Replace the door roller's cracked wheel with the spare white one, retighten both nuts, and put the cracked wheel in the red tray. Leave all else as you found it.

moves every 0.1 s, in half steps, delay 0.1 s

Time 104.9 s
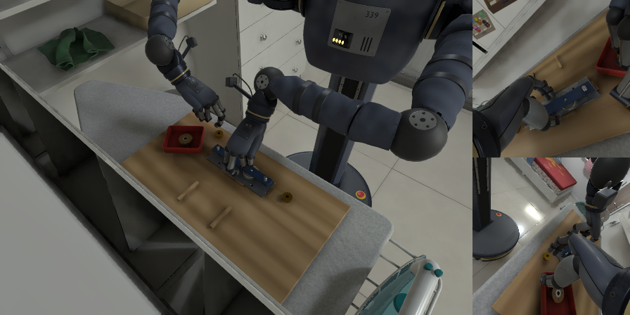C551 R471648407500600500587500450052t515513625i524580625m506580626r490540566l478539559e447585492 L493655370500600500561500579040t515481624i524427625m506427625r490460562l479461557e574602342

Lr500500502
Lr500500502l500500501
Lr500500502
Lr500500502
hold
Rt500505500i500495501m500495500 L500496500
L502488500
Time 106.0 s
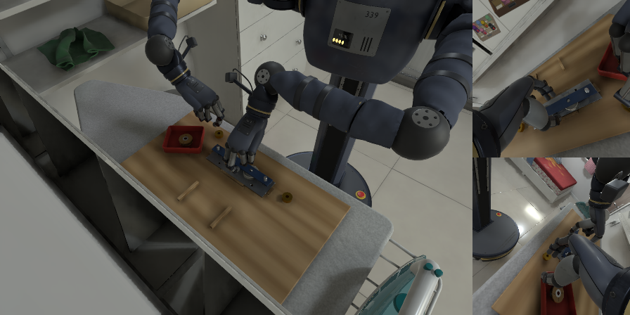C551 R471648407500600500587500450040t515519624i524574625m506575625r490540566l478539559e447585492 L494650370500600500559500580040t515481624i524426625m506427625r490460566l479461559e574600341

R509500494t500498500i500501500r500500501 L553482455500452500500
R514500489 L567492443500440498500e523488482
R517500486t500498500m500501500 L576500437500434498500e526466478
R519500483 L577502433500432498500e529448475
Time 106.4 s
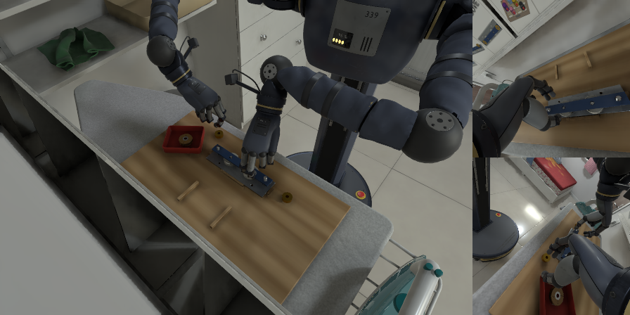C551 R472648405500600500587500450039t515520624i524574625m506573625r490540566l479539559e447585491 L504646361500600500531500595040t515481624i524426625m506427625r490460566l479461559e578598338

R517502486 L572504438500436500500e526448479
R517502486 L559506447500444500500e521452485
R514500489 L543510463500460498500e514464490
R511500493 L524512480501478498500e503474497
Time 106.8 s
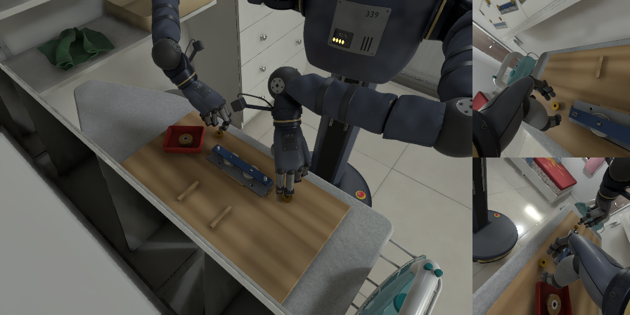C551 R477648402500600500587500450040t515519624i524574625m506574625r490540566l479539559e446584487 L520647347499600500482500598040t515481624i524426625m506427625r490460566l479461559e585587333

R505500497 L510510491501490498500
hold
hold
hold
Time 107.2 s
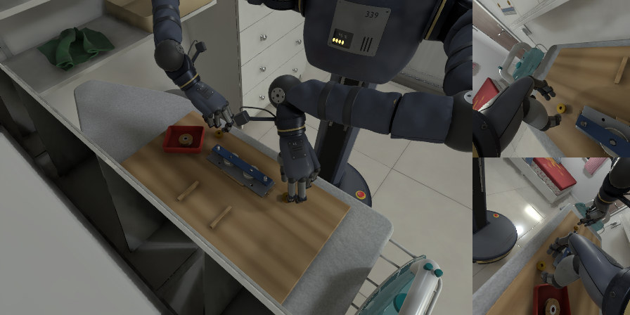C551 R477648401500600500587500450040t515519624i524574625m506574625r490540566l479539559e446584486 L522649346500600500475500597040t515481624i524426625m506427625r490460566l479461559e585585333

R502508500 L502508500
R502516500 L500516500
R502526500 L500524500
R502530500 L500530500
